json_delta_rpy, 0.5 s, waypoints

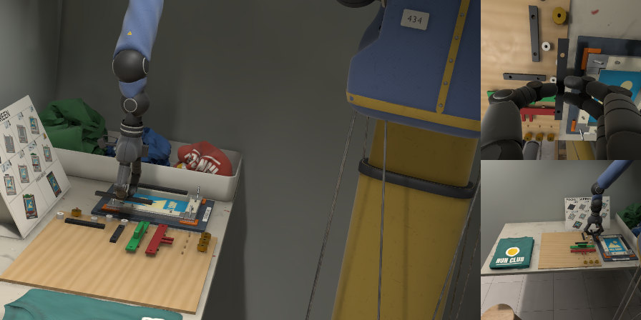R 312 -700 84, -2 -1 -100, -95 -31 2, 9, tips 0 -17 159, 15 14 160, -15 14 160. Camera 2032 232 803, -90 -32 -28, -38 92 15

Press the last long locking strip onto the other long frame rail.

{"arm": {"position": {"x": -92.0, "y": 38.6, "z": -19.8}, "rotation": {"roll": 0.6, "pitch": -0.5, "yaw": 0.2}, "grip": 0.00, "thumb": {"thumb_x": 0.0, "thumb_y": 7.0, "thumb_z": -3.9}, "index": {"index_x": 0.0, "index_y": -5.2, "index_z": -2.8}, "middle": {"middle_x": 0.0, "middle_y": -5.2, "middle_z": -2.9}}}
